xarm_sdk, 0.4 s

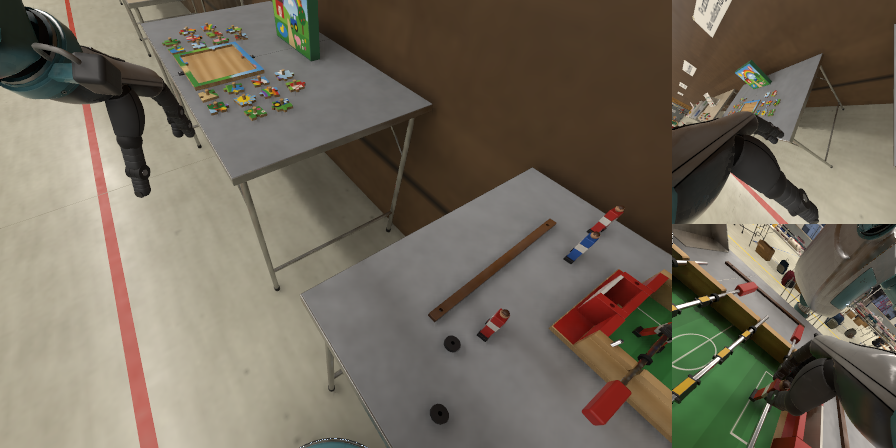R 375 -522 87, -3 -3 -100, -57 82 0, 15, tips 16 30 125, 22 60 126, 4 60 126. L 448 244 319, -3 0 -100, -100 0 3, 96, tips 15 12 123, 21 -106 124, 4 -106 125. Base. Camera 160 6 556, 63 5 -77, 8 -100 0
right.set_servo_cartesian([374.9, -522.3, 87.1, -179.8, -2.2, -145.2])
right.set_gripper_position(132)
right.move_thumb(16.1, 30.1, 124.6)
right.move_index(22.2, 59.9, 126.0)
right.move_middle(3.8, 60.2, 125.5)
left.set_servo_cartesian([447.6, 244.4, 319.0, 178.6, 0.0, -90.0])
left.set_gripper_position(850)
left.move_thumb(15.2, 12.0, 123.1)
left.move_index(21.2, -105.7, 124.2)
left.move_middle(4.1, -106.2, 125.3)
base.move(0.0, 0.0, 0.0)

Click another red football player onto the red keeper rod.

right.set_servo_cartesian([375.1, -522.2, 87.5, -179.7, -2.2, -145.2])
right.set_gripper_position(220)
right.move_thumb(16.0, 24.1, 124.5)
right.move_index(22.2, 66.7, 125.6)
right.move_middle(3.8, 67.4, 125.2)
left.set_servo_cartesian([447.6, 244.5, 318.7, 178.5, 0.0, -90.0])
base.move(0.0, 0.1, 0.0)
